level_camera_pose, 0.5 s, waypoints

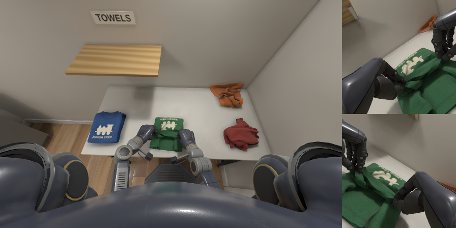R 47 648 223, -24 91 35, -9 -38 92, 0, tips 15 39 124, 17 53 126, 4 52 125, -12 47 122, -28 49 109. L -91 647 242, 31 91 28, -30 38 -88, 0, tips 15 -40 124, 24 -49 125, 4 -52 126, -12 -47 122, -28 -49 109. Base. Head 0 60. Camera 695, 0 87 50, 100 0 0
R512662306476591535491462592000t500500500i500500500m500500500r500500500l500500500 L477662310531591528470538412000t500500500i500500500m500500500r500500500l500500500 B500500500 E500500

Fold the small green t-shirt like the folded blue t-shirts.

R511663302t504526489i503483494m501493496l500501500 L477663306531591528470538412000t504475489i495515493m501508496r500500499l500499500 E500499
